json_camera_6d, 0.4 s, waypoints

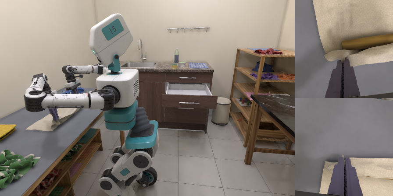R -536 30 1383, 20 93 31, -17 35 -92, 2. L -581 128 1124, 21 93 31, 16 -35 92, 2. Base. Camera 1351, -2 -94 -35
{"right": {"position": [-0.536, 0.030, 1.383], "rotation": [0.966, -0.131, -0.225, -0.167, 0.348, -0.922], "gripper": 0.002}, "left": {"position": [-0.581, 0.128, 1.124], "rotation": [-0.965, 0.138, 0.225, 0.165, -0.350, 0.922], "gripper": 0.002}, "base": [0.000, 0.000, 0.000]}

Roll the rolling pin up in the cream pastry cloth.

{"right": {"position": [-0.550, 0.028, 1.385], "rotation": [0.953, -0.185, -0.241, -0.166, 0.348, -0.923], "gripper": 0.000}, "left": {"position": [-0.595, 0.126, 1.125], "rotation": [-0.951, 0.192, 0.241, 0.164, -0.348, 0.923], "gripper": 0.000}, "base": [0.000, 0.000, 0.001]}
